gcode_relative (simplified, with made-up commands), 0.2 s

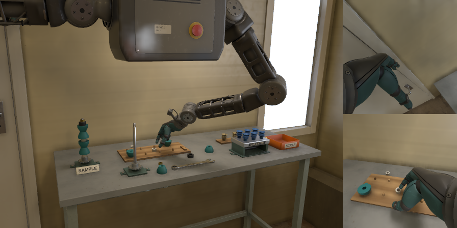R 327 -110 65, 6 49 -87, 99 -13 0, 27, tips 15 18 124, 15 77 126, 6 44 74, -10 40 66. L 456 444 598, 0 0 -100, -100 0 0, 96, tips 15 12 123, 21 -106 124, 4 -106 125, -13 -107 122. Base. Camera -863 361 509, 89 -40 -23, -41 -91 1

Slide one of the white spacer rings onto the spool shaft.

T1 G91 G1 X15.0 Y-19.6 Z-7.8 A0.1 B0.1 C-6.8 S27.2
